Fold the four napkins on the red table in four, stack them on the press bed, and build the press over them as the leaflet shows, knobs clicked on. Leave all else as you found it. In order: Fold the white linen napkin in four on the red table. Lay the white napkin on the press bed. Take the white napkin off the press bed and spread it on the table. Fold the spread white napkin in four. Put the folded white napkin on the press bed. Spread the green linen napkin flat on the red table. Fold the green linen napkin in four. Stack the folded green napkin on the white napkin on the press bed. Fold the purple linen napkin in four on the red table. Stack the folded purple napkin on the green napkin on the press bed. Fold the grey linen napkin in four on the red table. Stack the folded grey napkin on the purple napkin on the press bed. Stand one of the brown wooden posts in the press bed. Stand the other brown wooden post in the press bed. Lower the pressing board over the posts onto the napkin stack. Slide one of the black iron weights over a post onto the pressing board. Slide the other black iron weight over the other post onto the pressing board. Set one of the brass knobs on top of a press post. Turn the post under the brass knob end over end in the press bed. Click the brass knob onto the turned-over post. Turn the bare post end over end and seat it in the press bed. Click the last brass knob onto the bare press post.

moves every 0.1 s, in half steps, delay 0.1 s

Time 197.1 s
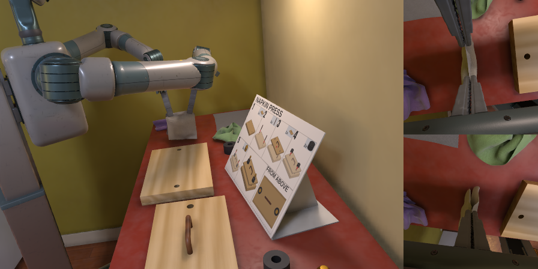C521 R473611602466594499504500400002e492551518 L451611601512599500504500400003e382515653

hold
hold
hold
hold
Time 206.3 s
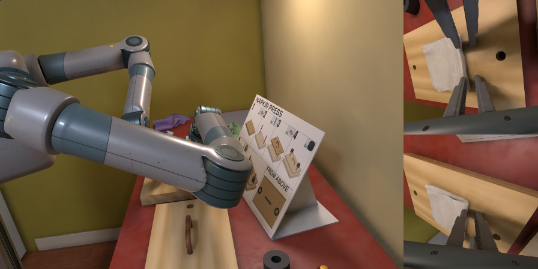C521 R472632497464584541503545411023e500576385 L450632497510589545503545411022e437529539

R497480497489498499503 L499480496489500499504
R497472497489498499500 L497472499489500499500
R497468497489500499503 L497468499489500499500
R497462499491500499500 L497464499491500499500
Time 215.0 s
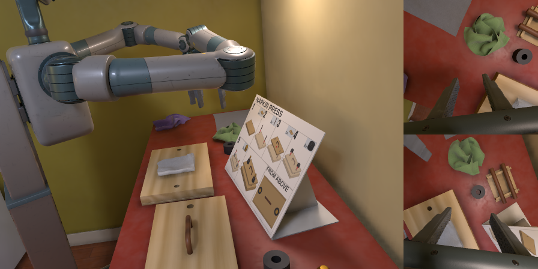C521 R500590542508599514587500451091e517540453 L486601592500600500562500422050e415517636

R482496479513494494504 L559516486500460500500
R483496481513492494500 L556516485500462500500
R481496481513492494503 L556520485501462497496
R481496483513492494500 L555522487501462497500
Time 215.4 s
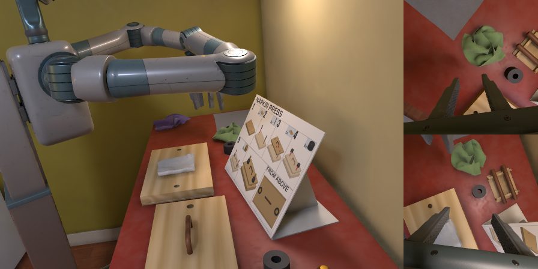C521 R497590539511597521589500455098e516541446 L496604590499600500578501438046e422519629

R481498483513492495504 L555526487501460497500
R482498485513492495500 L552528486499460498500
R482496485513490495504 L552532484499460498496
R481496488513490494500 L550534485499462498500
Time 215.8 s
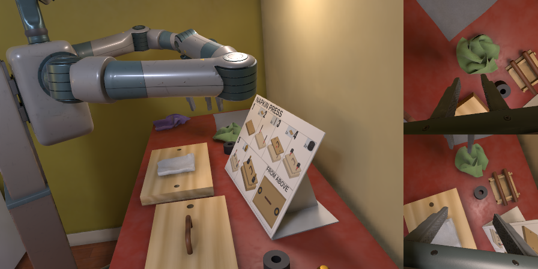C521 R495590536512595529591501459106e515542439 L505609588499600500590500457042e429524622

R482496489513492494503 L548536486502462499500
R482496491513492494500 L544536487502464499500e538530445
R485496493511492496500 L540532488501466497500
R487498494509494497500 L532526489499474498500
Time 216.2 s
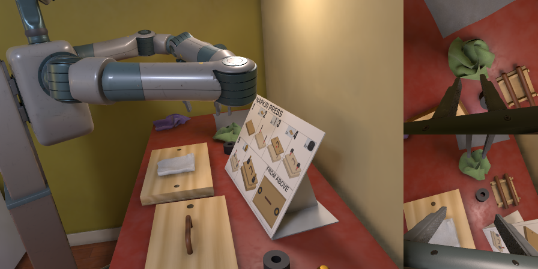C521 R492589534514592537593500464109e514544434 L513615585499600500597501477042e435528613

R490498497508496497500 L523520492499480498497
R491498499 L511512496499488498497
hold
hold
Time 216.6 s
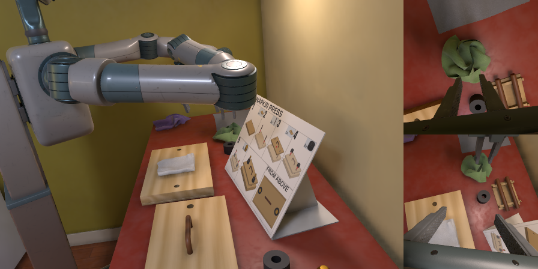C521 R491589534514591540594500466109e513545431 L517618584500600500599500486039e437531610

hold
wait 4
R496498501
R497498503 L496498501
hold
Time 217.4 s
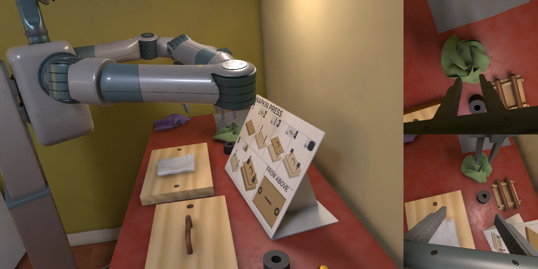C521 R491589534514591540594500466109e513545431 L517618584500600500599500486039e437531610

R497498503
L496498501
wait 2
L495504504500506500500
L496510508500512500496
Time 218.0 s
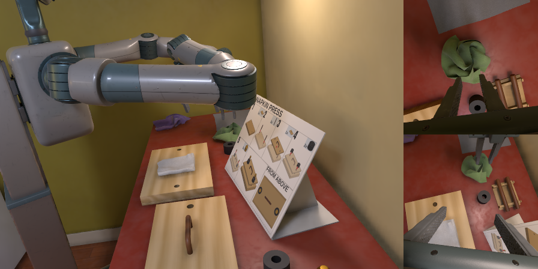C521 R491589534514591540594500466109e513545431 L517618584500600500599500486039e437531611

L494520515500520500500
L496528518500526500495
L495532521502530499500
L495534521502530499497
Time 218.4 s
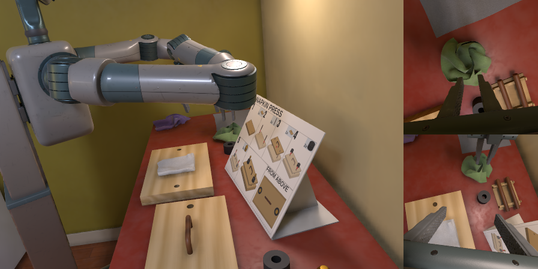C521 R491589534514591540594500466109e513545431 L516622586500600500597500475032e437534611

L493532522502530499500
L493530517500526500500
L494522515500522500500
L495516510500516500500
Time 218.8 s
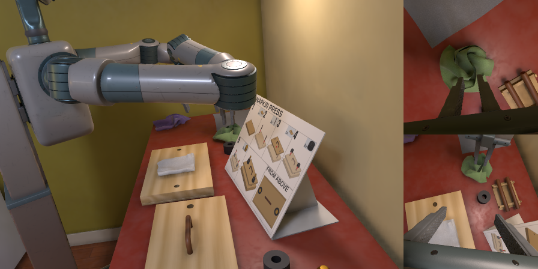C521 R491589534514591540594500466109e513545431 L516627590500600500591500459029e436538612

L496510508500510500500
hold
hold
hold
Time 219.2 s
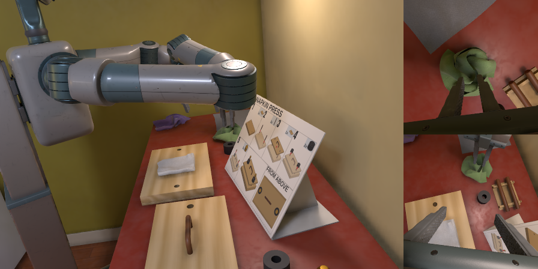C521 R491589534514591540594500466109e513545431 L516629591500600500589500454029e436539612

hold
L496502499
L496508499
L497516499500502500500
L498520501e504514488
L497522499e504516488
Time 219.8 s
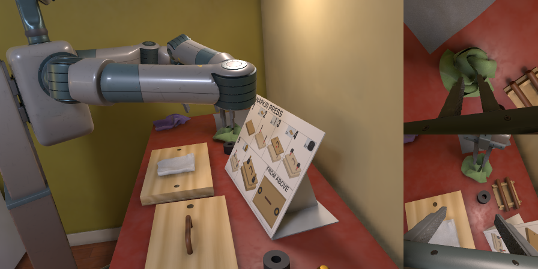C521 R491589534514591540594500466109e513545431 L516631591500600500589500453029e436541612

L497520499e504516488
L496516501e503516490
L496512501e503512490
L496508501
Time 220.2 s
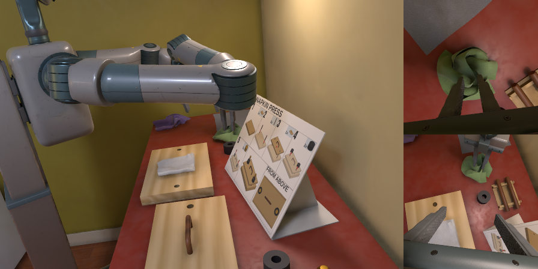C521 R491589534514591540594500466109e514545431 L516635591500600500588500453029e437542611

hold
hold
hold
hold
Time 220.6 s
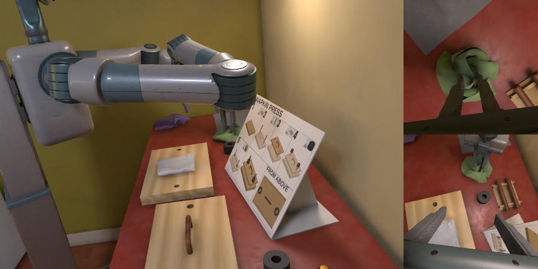C521 R491589534514591540594500466109e513545431 L516636591500600500588500453029e437543611

L500496500499500498492
L501496497499500498490
L501498497500500500490
L503498497500500500490
L505498496500500500491
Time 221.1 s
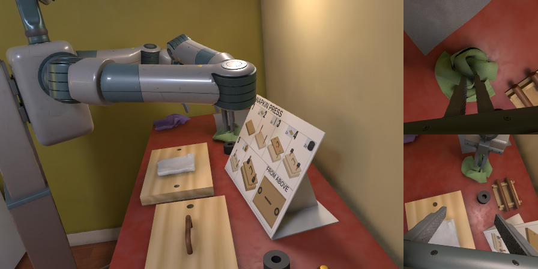C521 R491589534514591540594500466109e513545431 L516636591500600500588500453008e437543610

L506498494
L503498497500500500495
hold
L498496501
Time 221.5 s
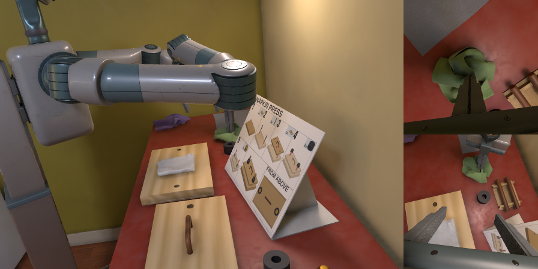C521 R491589534514591540594500466109e513545431 L518636590500600500588500453002e438543608

hold
hold
hold
hold
R496498501 L496482499
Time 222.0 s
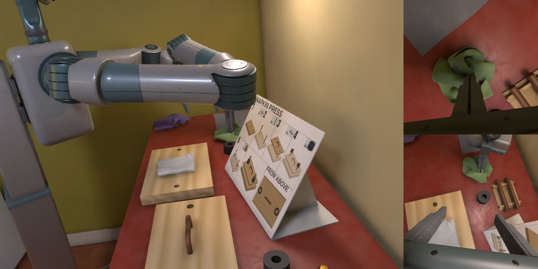C521 R491589534514591540594500466109e513545431 L518636590500600500588500453002e438543608

R494498502 L496464499
R492498503501498497500 L494440502501498497500
R491500505503498497500 L492426503499496498500
R491500505 L491416503e496448514
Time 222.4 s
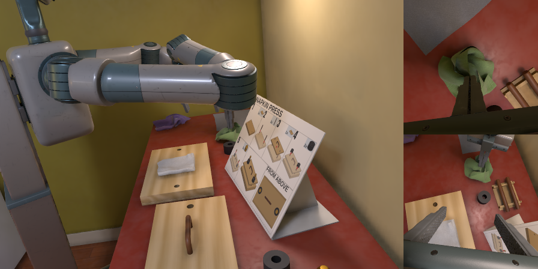C521 R491590535515590541594500466109e514545432 L518628590501600501589500454002e437538611

R492500507504500499500 L491410503500496500500
R492500507504500499500 L489410504500494500500
R492498507506500498500 L487410505500494500500
R490498508506498498500 L485410505500492500500
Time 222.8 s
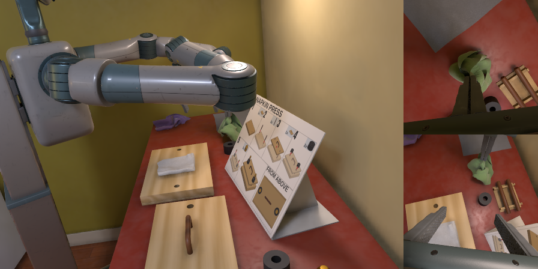C521 R490590536515589543594500466109e513546432 L516614590501600500590499456002e435529614

R491498510506498498500 L483410506
R491500510506498498500 L479410505501492502500
R491500510506498498500 L477412506501492502500e486448509
R491500510506498498500 L474412509500492500500e485444512
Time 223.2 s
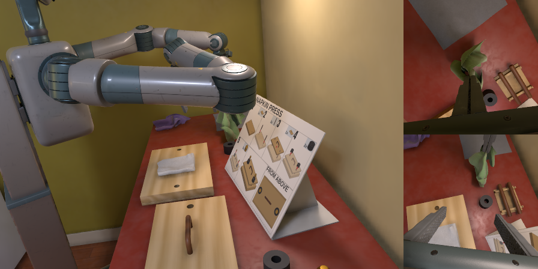C521 R489590537516587546595500467109e513547432 L514599591501600501592500460002e432520617

R491498510506498498500 L472412510498492501500
R489498512506496498500 L470414510498492501500
R490498514506496498500 L470414510498492501500
R491498516508496497500 L469418513500492500500
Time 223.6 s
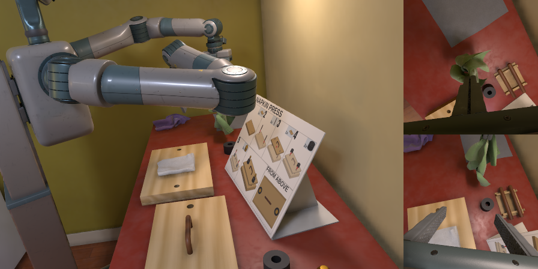C521 R488590539516586549595500469109e513548432 L510585593501600500593499464002e428511620

R489500517509496497500 L467418514500492500500
R488500519509496497500 L463416517500492500500e475450513
R487498524511496496500 L462416519500492500500
R484498529511494496500 L460414524500490500500
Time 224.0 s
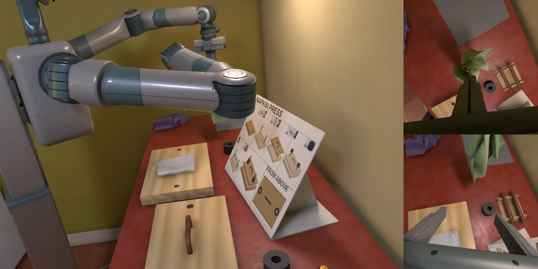C521 R486590542516583554596500471109e513551432 L505572595501600501595499469002e423502623

R483498531511494496500 L456418526500490500500
R482500534511494496500 L453420529501490502500
R483498536511494496500 L452424531501490502500
R483498537511494496500 L448430535499490503500
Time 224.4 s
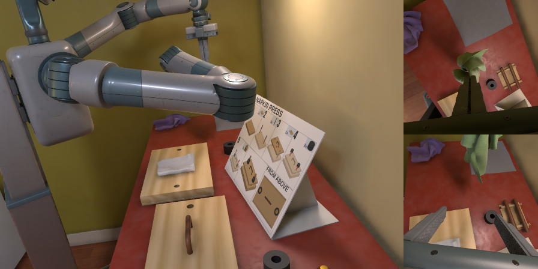C521 R484590547516579560597500475109e513554435 L498558600501600501597499474002e416495627

R481498538511494496500 L447436535500490500500
R482500540512494498500 L445446538500490500500e454470526
R481500543512494498500 L445452538500490500500
R481500544514494497500 L442458541500490500500
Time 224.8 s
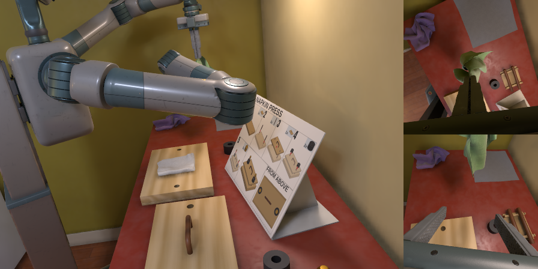C521 R482590554515575565598500478109e513557439 L489549606501600501598499480002e408490632

R481502549514494497500 L441462544500488500500
R480502551514494497500 L438466547500488500500
R479502556512494498500 L435466550498488501500
R478502558512494498500 L432470555499488503500
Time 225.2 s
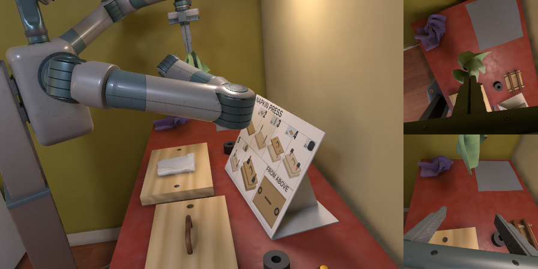C521 R479591562513569571598500481109e512562444 L480543614501600501599499486002e398487638

R477502561512494498500 L430474556501490502500e437492532
R480502560511494496500e496524544 L433480557501490502500e438494530
R481502555511494496500e495522542 L435484552500490500500
R482500546509496497500 L445488544500492500500
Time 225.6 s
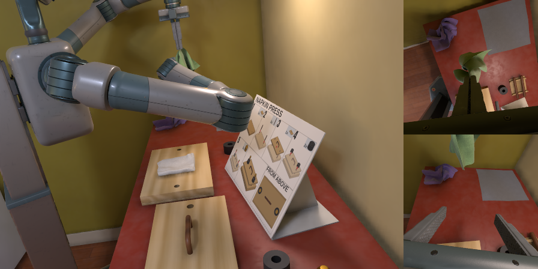C521 R476592572512564576599500485109e512566452 L469540623501600500600499492002e387486643

R487500536508498499500 L459492533500494500500
L475496519
hold
R498498501
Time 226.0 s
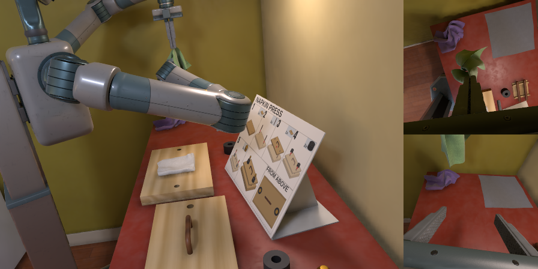C521 R474592577511562578599500486109e511569455 L464539628501600500600499495002e381486646

hold
hold
hold
hold
